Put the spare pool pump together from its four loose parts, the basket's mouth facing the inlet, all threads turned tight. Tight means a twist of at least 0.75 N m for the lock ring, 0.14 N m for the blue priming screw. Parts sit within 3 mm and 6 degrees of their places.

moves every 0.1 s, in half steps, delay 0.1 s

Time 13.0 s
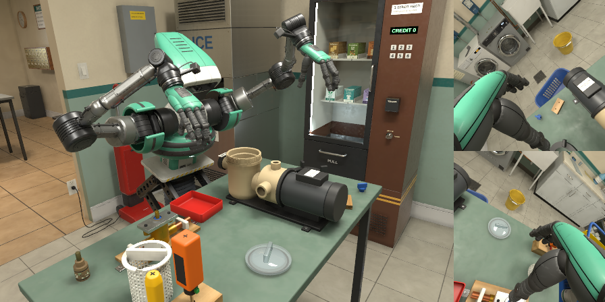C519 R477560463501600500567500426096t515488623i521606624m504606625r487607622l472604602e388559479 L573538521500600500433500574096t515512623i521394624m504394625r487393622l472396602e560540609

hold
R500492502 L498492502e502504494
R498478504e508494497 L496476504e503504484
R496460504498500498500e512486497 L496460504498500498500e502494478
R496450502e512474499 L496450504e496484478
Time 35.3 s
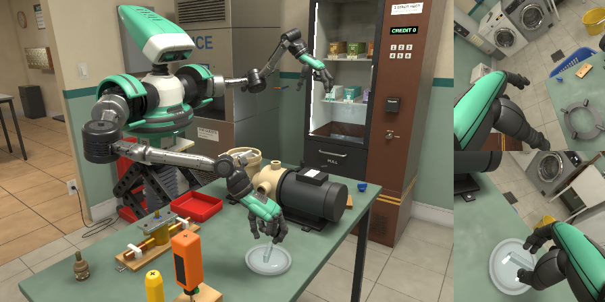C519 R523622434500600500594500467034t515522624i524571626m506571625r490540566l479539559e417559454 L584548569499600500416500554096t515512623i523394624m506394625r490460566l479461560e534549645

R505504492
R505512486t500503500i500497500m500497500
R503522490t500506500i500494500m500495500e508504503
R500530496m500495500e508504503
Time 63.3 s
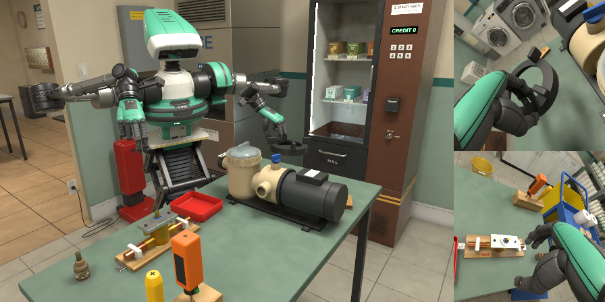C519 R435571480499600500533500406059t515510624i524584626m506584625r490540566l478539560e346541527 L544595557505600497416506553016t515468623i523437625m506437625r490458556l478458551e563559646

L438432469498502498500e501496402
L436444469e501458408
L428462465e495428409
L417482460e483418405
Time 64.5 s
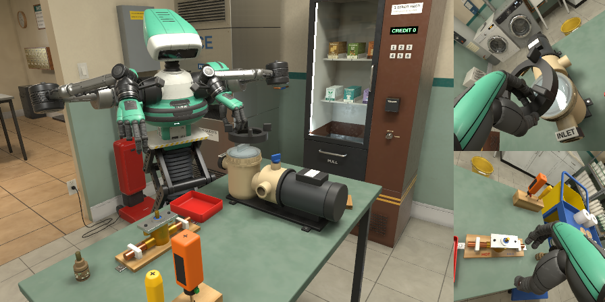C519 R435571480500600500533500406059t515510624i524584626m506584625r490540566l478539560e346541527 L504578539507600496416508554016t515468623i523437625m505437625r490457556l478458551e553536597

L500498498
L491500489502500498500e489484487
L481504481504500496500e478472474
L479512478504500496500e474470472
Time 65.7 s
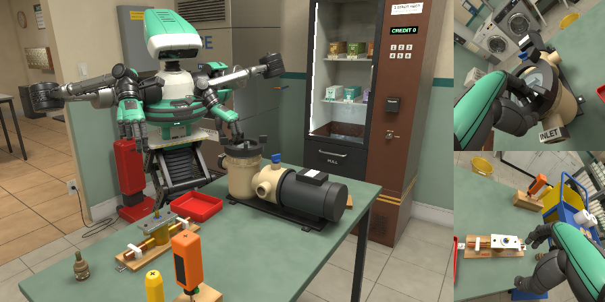C519 R435571480500600500533500406059t515510624i524584626m506584625r490540566l478539560e346541527 L500588534509600499416508554016t515468623i523437625m505437625r490457556l478458551e547527591

hold
hold
hold
L500506500e498494500
L498512502500500502500e496492500
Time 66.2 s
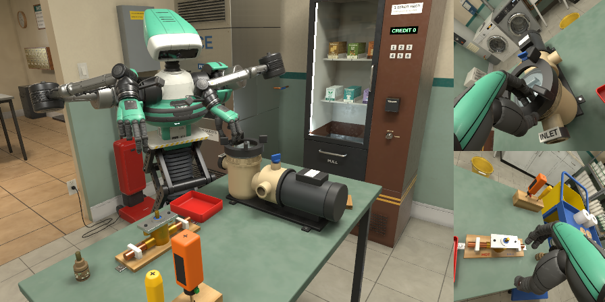C519 R435571480500600500533500406059t515510624i524584626m506584625r490540566l478539560e346541527 L500587534509600499416508554016t515468623i523437625m505437625r490457556l478458551e547528591

L498512502e496492500
L500514502t502481493m500511494e498494500
L500514502e496496498
L500510500
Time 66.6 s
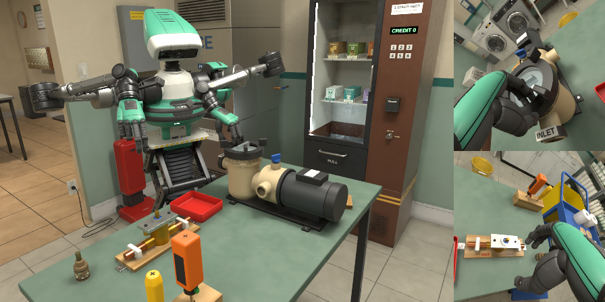C519 R435571480500600500533500406059t515510624i524584626m506584625r490540566l478539560e346541527 L500591534508600499416507554016t515468623i523437625m506437624r490457556l478458551e546526591

L500506500
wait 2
Lt502485496i499509498m500508497
L500502500t501495499i500503499m500503499
Lt500501500i500499500m500499500
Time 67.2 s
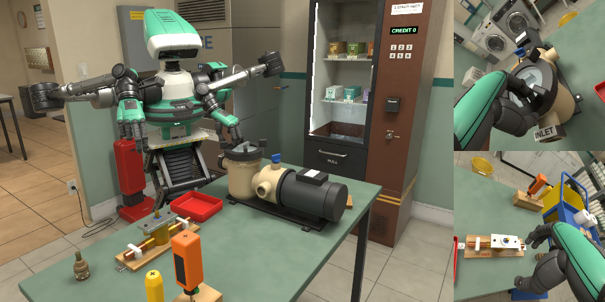C519 R435571480500600500533500406059t515510624i524584626m506584625r490540566l478539560e346541527 L500592534508600499416507554016t515468623i523437625m506437624r490457556l478458551e546526591

Lt500501500i500499500m500499500
Lt500501500i500498500m500498500
L500500500t500502500i500497500m500498500
L500488500t500504500i500495500m500496500
L500472500i500495500
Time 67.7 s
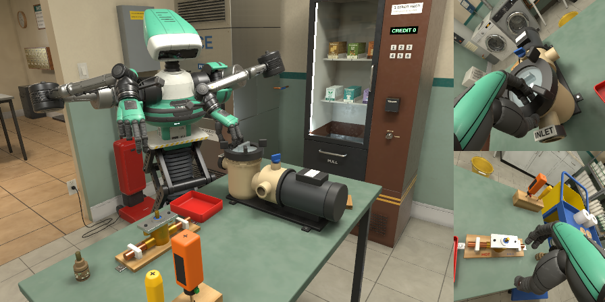C519 R435571480500600500533500406059t515510624i524584626m506584625r490540566l478539560e346541527 L500592534508600499416507554022t515472623i523435625m506434624r490457556l478458551e546526591

L500452500i500497500r500501502l500501501
L500442500t500502500m500499500r500503503l501503503e493460516
L500446500t500502501m500499501r500502506l500501504e491450519
L500460502m500498501r500501504l501501503e491466513
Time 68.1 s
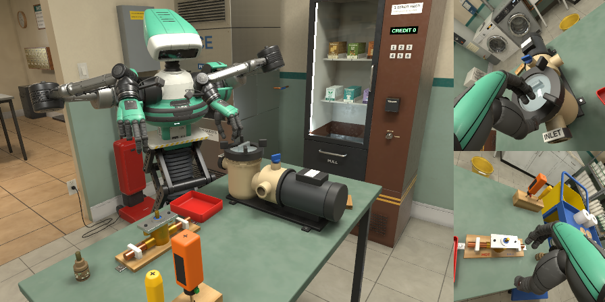C519 R435571479500600500533500406059t515510624i524584626m506584625r490540566l478539560e346541527 L500583534508600499416507554029t514475623i523431625m506431624r490459558l478460552e546521593

L500480502l501501505
Lr500500502l501501504
Li500499501r500500502l500500504
Lr500500502l500500502
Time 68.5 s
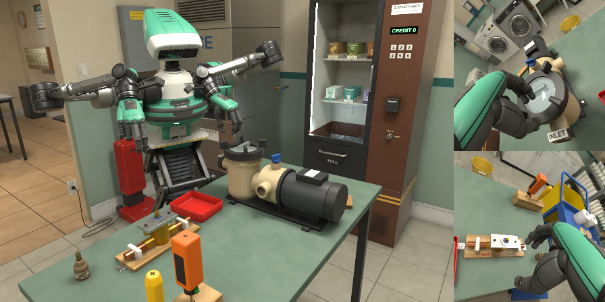C519 R435571480500600500533500406059t515510624i524584626m506584625r490540566l478539560e346541527 L500577534508600499416507554031t514476624i523430625m506430625r490460563l479461558e545517595

Lt501500500r500500502
Lr500500502
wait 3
Lt504498500i501496500m500499500
Lt527487498i502478500m500487503r500501505l500500501
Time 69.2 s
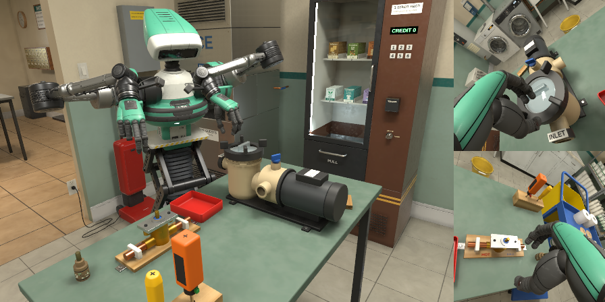C519 R435571480500600500533500406059t515510624i524584626m506584625r490540566l478539560e346541527 L500577534508600499416507554032t515476624i523429626m506430625r490460566l478461560e545517595

Lt547466486i503455492m500459502r499491535l500500514
Lt545448469i502439475m499441492r494449554l493477540
Lt519441458i501457476m498441479r493405529l483434535
Lt492452463i500479484r494414498l479421508
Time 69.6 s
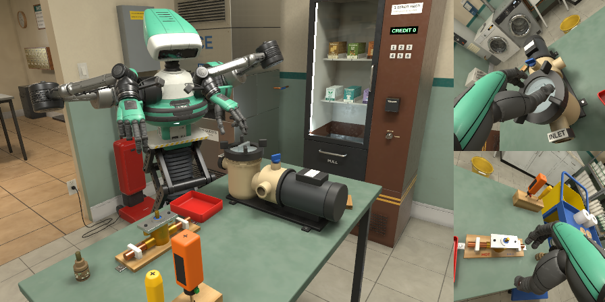C519 R435571480500600500533500406059t515510624i524584626m506584625r490540566l478539560e346541527 L500577534508600499416507554045t569434603i527372611m506377624r487430618l476450593e545517595

Lt486472478i500491492l488444485
Lt494491492i499499500m500498498
Lt499506505i493522517m499521512r501506504l501497496
Lt495521513i490555528m499568514r502542516l503520513
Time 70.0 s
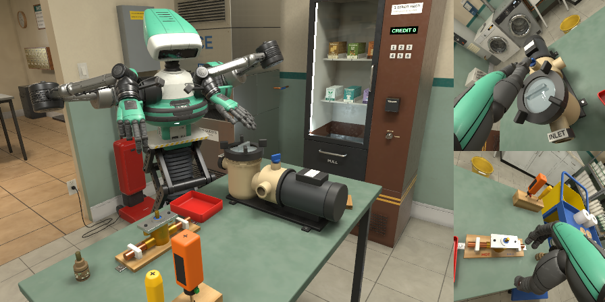C519 R435571480500600500533500406059t515510624i524584626m506584625r490540566l478539560e346541527 L500577534508600499416507554025t559398574i526361602m505354610r483363605l459380588e545517595

Lt484535513i493578520m501594481r505585497l511561511
Lt471543502i498569505m502572454r506582460l516576482
Lt472537494m503531456r506547451l513554461
Lt482522494i501513497l509518466
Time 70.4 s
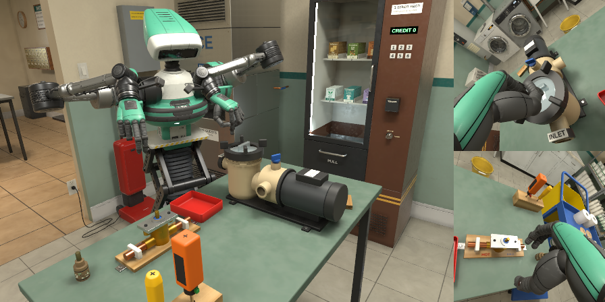C519 R435571480500600500533500406059t515510624i524584626m506584625r490540566l478539560e346541527 L500577534508600499416507554000t536439586i517445627m506454587r489457588l472455587e545517595

Li500502499m500501494
Lt496502497i500502499m500500498r500500494l501500494
R494498498 Lt498501498i500501500l500500496
R484494493 Li500499500m500500499
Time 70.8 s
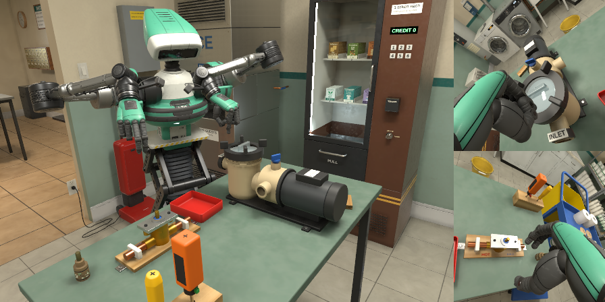C519 R435571480500600500533500406059t515510624i524584626m506584625r490540566l478539560e346541527 L500577534508600499416507554000t524456583i517453624m506456575r490460568l478462562e545517595

R473490486 Lt499500498
R463486481 Lt499500498i500499500
R463488481
R473490486 Lt499499499i500498501
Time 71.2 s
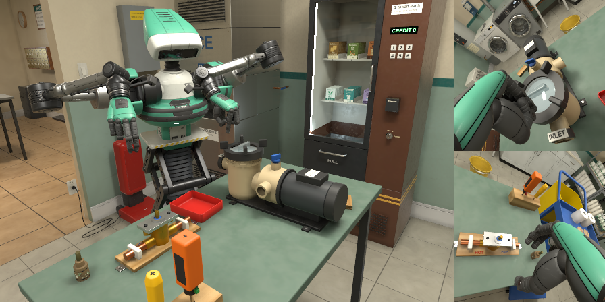C519 R428569476500600500533500406059t515510624i524584626m506584625r490540566l478539560e343541530 L500577534508600499416507554000t522457581i518455624m506456574r490460566l478462560e545517595

R484494493 L500500500i500498501
R494496498 Lt499499500
hold
hold
hold
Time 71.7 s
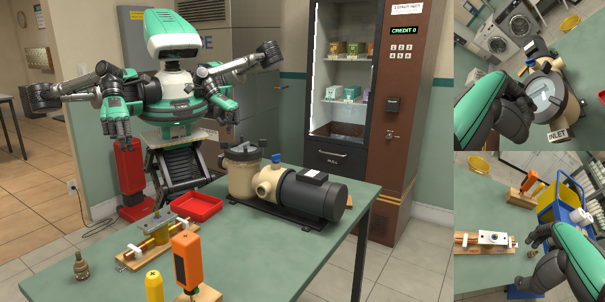C519 R425567475500600500533500406059t515510624i524584626m506584625r490540566l478539560e341542531 L500577534508600499416507554000t521456580i518453624m506456574r490460566l478462560e545517595

L495510508500500506500
L491520513501500512500
L493530512501500512500
L497534510
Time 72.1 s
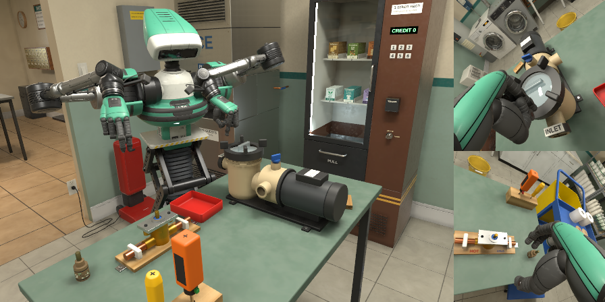C519 R425567475500600500533500406059t515510624i524584626m506584625r490540566l478539560e341542531 L498580536502600500416502554000t521456580i518453624m506456574r490460566l478462560e546518596

L507530515500500502500
L520520524500500502500
L544510533
L566504535e541506573
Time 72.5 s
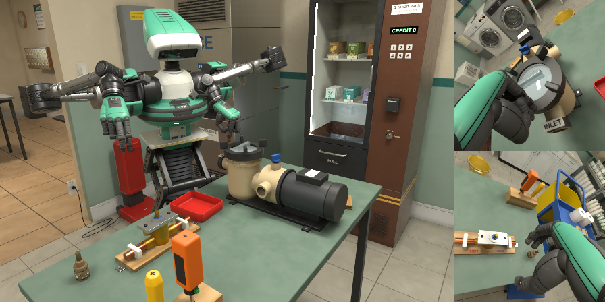C519 R425568474500600500533500406059t515510624i524584626m506584625r490540566l478539560e341542531 L501586540500600500416500555000t521456580i518453624m506456574r490460566l478462560e549522598

L577500522e537510575
L580498502
L578500480i499498501
L571502461i499497501
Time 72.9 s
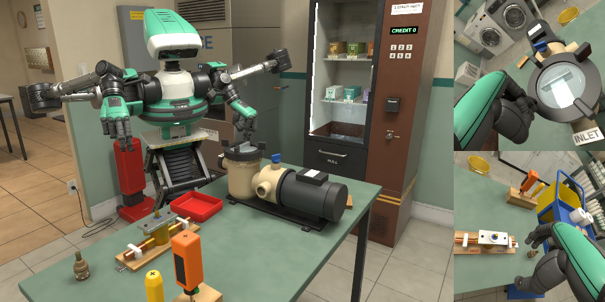C519 R425567475500600500533500406059t515510624i524584626m506584625r490540566l478539560e341542531 L518586543500600499416500555000t521456580i518455624m506456574r490460566l478462560e558525614

L558502442
L543502429e490500469
L520502421i499495502e482492451
L500502420e474494438
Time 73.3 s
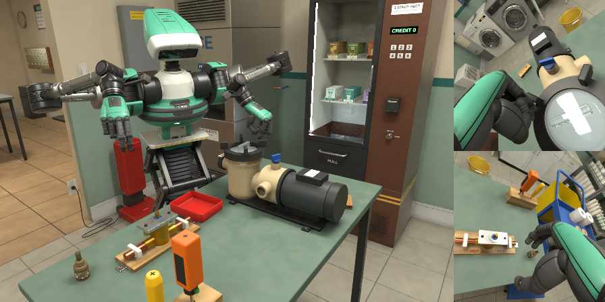C519 R425567475500600499533500406059t515510624i524584626m506584625r490540566l478539560e341542531 L528587532500600500416500554000t521456580i518455624m506456574r490460566l478462560e558527614

L476502422i499495501e469496432
L457502431e461498427
L440500446i499495501e457492433
L429500461i499494502
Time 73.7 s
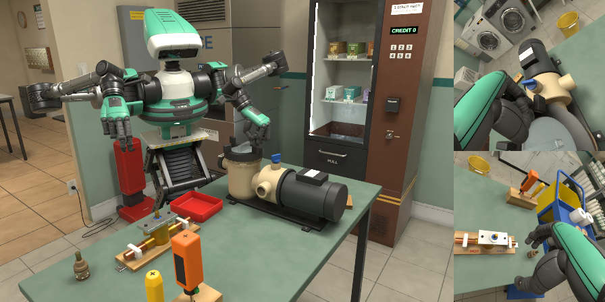C519 R425567475499600499533500406059t515510624i524584626m506584625r490540566l478539560e341542531 L523587514500600501416500554000t521456580i517453624m506456574r490460566l478462560e551526599

L421500482
L419500504i499497501
L424500525
L431500543i500501500
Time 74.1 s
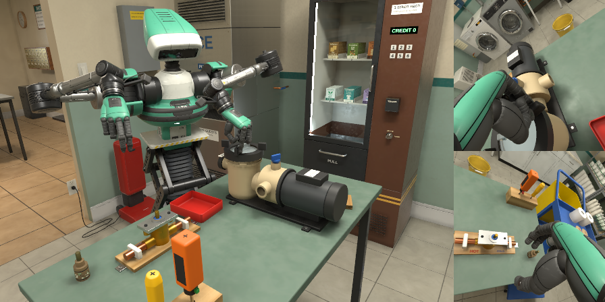C519 R425567475499600500533500406059t515510624i524584626m506584625r490540566l478539560e341542531 L506587512500600500416500554000t521456580i516445626m506456574r490460566l478462560e543525588

L446500560e494484502
L463500573i500503499
L484500579i500505499
L504500583i501506498
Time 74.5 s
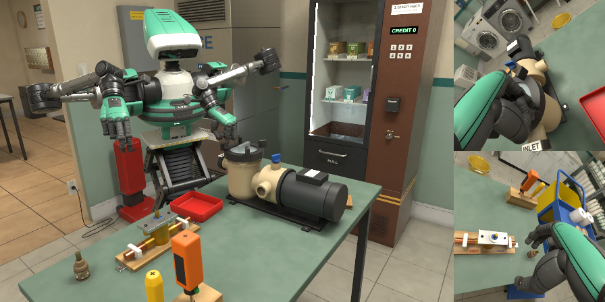C519 R425568474500600500533500406059t515510624i524584626m506584625r490540566l478539560e341542531 L495587525500600499416501555000t521456580i516446626m506456574r490460566l478462560e542523588

L528500578i501506498
L545500567i501508497
L562500553i501508497e545506573
L574502535i500504499e541508577
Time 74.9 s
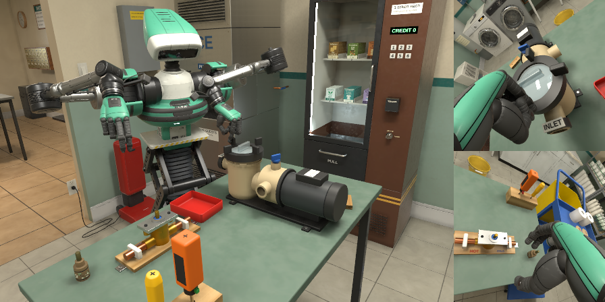C519 R425567475500600500533500406059t515510624i524584626m506584625r490540566l478539560e341542531 L502587541500600499416501555000t521456580i518455623m506456574r490460566l478462560e550523599

L579502514i500502499
L581502494i500499500
L576502471i499498501
L568502453i499494503
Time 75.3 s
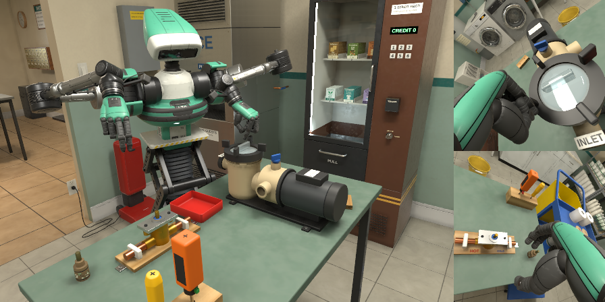C519 R425567475500600500533500406059t515510624i524584626m506584625r490540566l478539560e341542531 L519588542500600500416500555000t521456580i519461620m506456574r490460566l478462560e558526614

L551502435i499493503e497502486
L534502424i499494502e487496461
L512502419e478496442
L492500419i498493502e471498432
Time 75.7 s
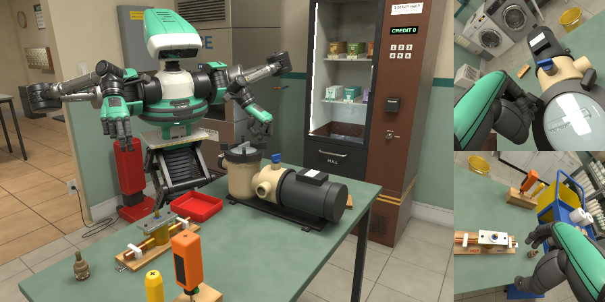C519 R425567475500600499533500406059t515510624i524584626m506584625r490540566l478539560e341542531 L529588528500600500416500554000t521456580i518456623m506456574r490460566l478462560e558527612

L469500426i498492502e465496429
L454500437i499495502e459492431
L451500454i499494502e466494447
L456500473i499496501e471500458
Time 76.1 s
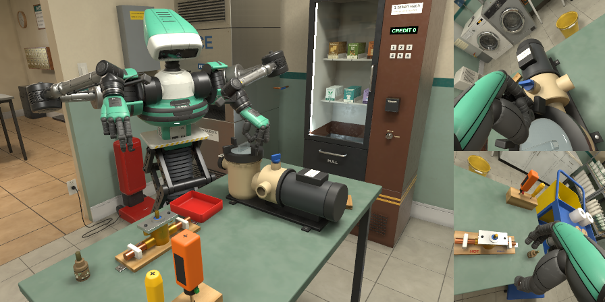C519 R425567475499600499533500406059t515510624i524584626m506584625r490540566l478539560e341542531 L522588513500600500416500554000t521456580i517451625m506456574r490460566l478462560e551526598

L463498485
L470500494i499499500
L474500498
L474500502i500501500
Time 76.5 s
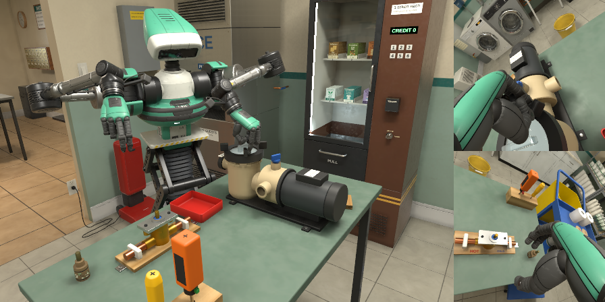C519 R425567475500600500533500406059t515510624i524584626m506584625r490540566l478539560e341542531 L515588510500600500416500554000t521456580i516446626m506456574r490460566l478462560e546526591

L472500504i500503499
L472500504i501506499
L470502506
L465502508i502513497
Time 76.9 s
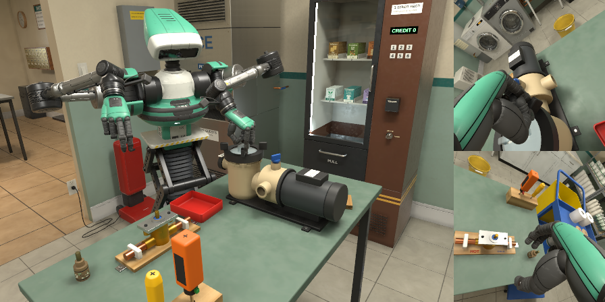C519 R426567475499600500533500406059t515510624i524584626m506584625r490540566l478539560e341542531 L511588511500600499416501554000t521456580i515438628m506456574r490460566l478462560e544526589

L461502509i502516496
L461504511i503518496
L465504512i503522495
Li504525494
